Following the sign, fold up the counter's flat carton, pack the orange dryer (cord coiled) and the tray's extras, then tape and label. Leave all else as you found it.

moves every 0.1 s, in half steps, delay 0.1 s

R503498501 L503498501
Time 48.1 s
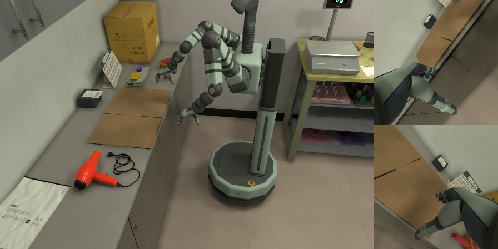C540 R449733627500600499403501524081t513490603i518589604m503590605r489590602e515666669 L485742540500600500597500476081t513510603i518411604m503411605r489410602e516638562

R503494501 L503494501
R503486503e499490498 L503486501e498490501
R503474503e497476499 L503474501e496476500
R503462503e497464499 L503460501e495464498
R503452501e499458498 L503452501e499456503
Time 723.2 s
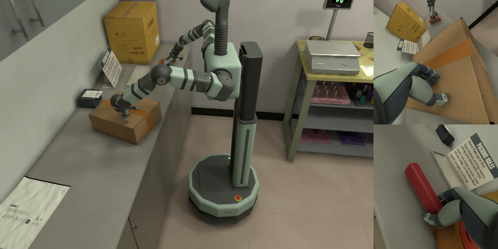C540 R447769728502600499403501478020t517521604i518555605m501551604r490547599e520679710 L399739552499600500514500401040t512487604i518434605m503434605r490434602e458655517

Rt496491500i500513500m500513501r500515503
Rt496491500i500513500m500513501r500517502
Rt498492501i500511501m502512501r500515501
hold
Ri500503500
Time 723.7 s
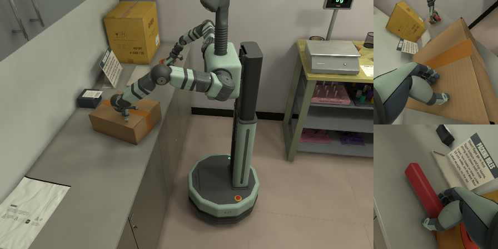C540 R447769728502600499403501478047t513510604i518571605m501567605r490567602e520679710 L399739552499600499514499401040t512487605i518434605m503434605r490434602e458655518

Ri500499500
Ri500498500 Lt499501500
Ri500498500r500501501 Li500500501
Lm501500501
hold
Lt500501500
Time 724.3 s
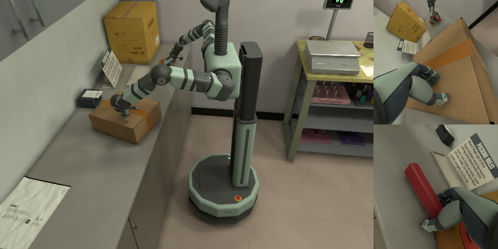C540 R447769728501600499403501478052t513507605i518572605m503571605r490572602e520679710 L399739552499600500514500401040t512487605i518435606m503435605r490434602e458655517

R499500498
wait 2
R499498498 Li499500500
Lm500499500
Lt499501500
Li499500499
R499494498i500499500m500498500r500499500 L504524494t499502500i500498499m500498500r500499500
R497470499t500504500i500495500m500495500r500495500 L504508494t500506500i500494499m499494500r500495500
R497444497t500507500i500492500m500492500r500492500 L504488494t500511500i500489500m499489500r500492500
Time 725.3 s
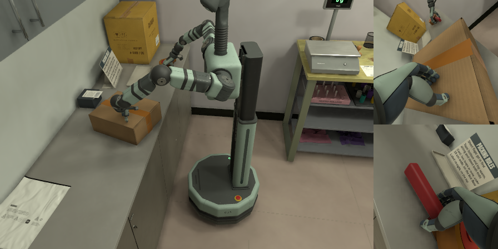C540 R447769728501600499403501478052t513507605i518572605m503571605r490572603e520679710 L399739552499600500514500401040t512487604i517434605m504434605r490433602e458655517

R495430487497498503500t499510500i500490500m500490500r500490500 L504466490t500517500i500485500m499484500r500490500
R493434479493496509500t499510500i500489500m500490500r500489500 L505448487t500514500m500485500r500489500
R488454471485494517500t500509500i500495500m500495500r500494500 L508456484500500500500t500510500i500491500m500490500r500489500
R482476462479492526500t500504500i500495500m500496500r500495499 L507470480t500508499i500494500m501492500r500490500
R475492456476490530500t500501500i500498500m500499500 L503480477499498498500t501506499i500493499m500494500r500491500
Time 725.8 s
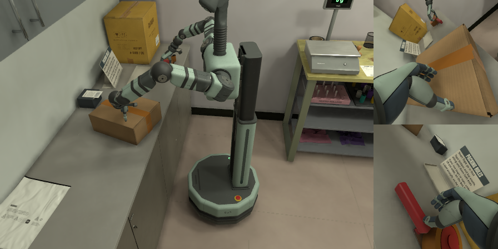C540 R444755724495600494403494475028t512518605i518559606m503559605r490559603e526674709 L400731550500600500514500401075t512504604i518417605m503416605r490419603e460650516

R473498451476490530500t501512497i500491498m500495499 L502482473
R470498445476490530500t500502500i500499500m500499500 L504482472m500498500
R470496443477488529500 L505482472t500501500
R467494442478488531500 L505480472499498498500
R467494442478490531500t500498500 L505482472
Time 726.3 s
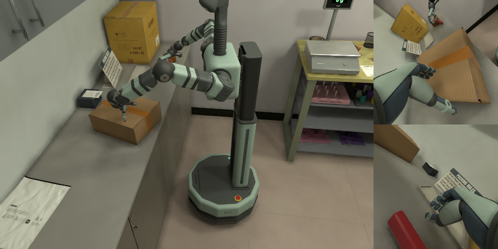C540 R436753711472592471411464471019t513524604i518555605m503556605r490557602e525679710 L400726543501600499515499401081t513511603i518411604m503410605r489410603e463648512

R463492438479488533500 L505480472500498500500
R459488433481488532500 L507480469500498500500
R458486426481486532500 L507480469500498500500
R457484423482486534500 L507480469500498500500
R453480420483486533500 L508478468500496500500
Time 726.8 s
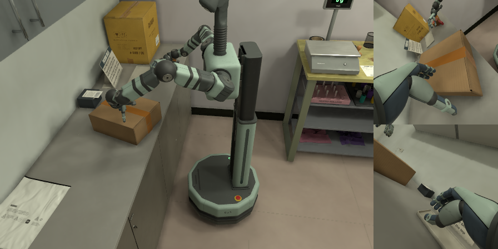C540 R425750694453574452429436472022t513522604i518556606m503556605r490557602e514689709 L401721536502600499517499401081t513511603i518411604m503410605r489410603e465645508

R449476415487486531500e444554480 L510478468498496501500
R446472412490484532500 L512476467499496503500
R447472410491484530500 L512476467499496503500
R446466408495484528500 L510476468499496503500
R446464408497486525500 L510478468498496501500
